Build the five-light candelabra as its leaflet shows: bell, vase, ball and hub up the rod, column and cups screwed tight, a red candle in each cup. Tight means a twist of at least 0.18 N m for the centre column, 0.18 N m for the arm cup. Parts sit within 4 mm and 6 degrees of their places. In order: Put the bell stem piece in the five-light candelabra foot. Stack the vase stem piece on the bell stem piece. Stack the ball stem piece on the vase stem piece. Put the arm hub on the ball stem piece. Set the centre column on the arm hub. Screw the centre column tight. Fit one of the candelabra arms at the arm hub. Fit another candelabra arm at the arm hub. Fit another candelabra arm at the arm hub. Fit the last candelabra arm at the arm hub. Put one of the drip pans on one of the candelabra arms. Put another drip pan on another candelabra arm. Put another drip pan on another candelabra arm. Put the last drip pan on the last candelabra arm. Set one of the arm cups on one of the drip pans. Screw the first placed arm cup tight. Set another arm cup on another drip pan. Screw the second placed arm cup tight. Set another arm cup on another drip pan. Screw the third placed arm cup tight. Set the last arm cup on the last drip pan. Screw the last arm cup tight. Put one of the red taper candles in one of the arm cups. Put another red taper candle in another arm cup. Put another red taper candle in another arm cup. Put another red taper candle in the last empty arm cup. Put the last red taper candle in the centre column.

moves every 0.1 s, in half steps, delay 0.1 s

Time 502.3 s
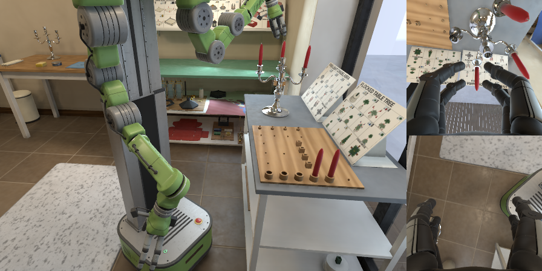C530 R457679374462592487485508599126t518426647i518574647m482574647r482426647e433593436 L606548600538592500499500600031t519524647i518476647m482477647r482523647e533530556

Re500496500 L538532402e513540451
Re500496500 L531536400e505540448
L527538400500502500500
L521540399
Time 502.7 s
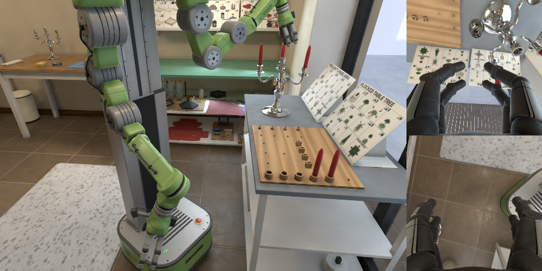C530 R457679374463592487485508599126t518426647i518574647m482574647r482426647e433593436 L614555579538592500500500600031t519524647i518476647m482477647r482523647e535538546

L514540401498502502500
L508542400498502502500
L506544400
L505544398
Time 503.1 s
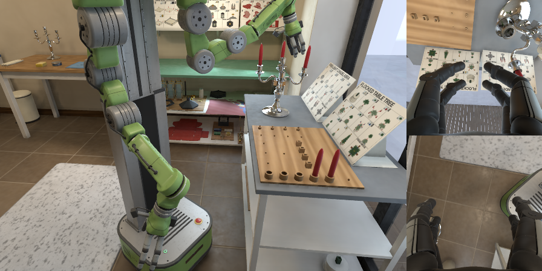C530 R457679374462592487485508599126t518426647i518574647m482574647r482426647e433593436 L617564558538593500501500600031t519524647i518476647m482477647r482523647e534545535

L503544398500502502500
L501544398
L499542398
L499540398498502500500
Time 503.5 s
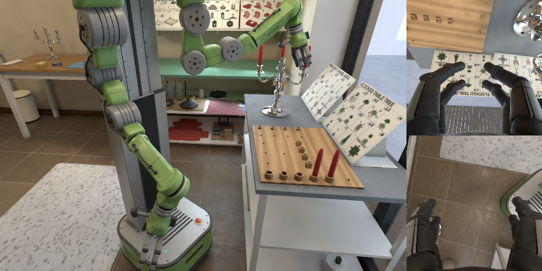C530 R457679374462592487485508599126t518426647i518574647m482574647r482426647e433593436 L618574537537593500502500600031t519524647i518476647m482477647r482523647e530553525

L499540398
L499540398500502502500
L497540396500502502500
L497538396
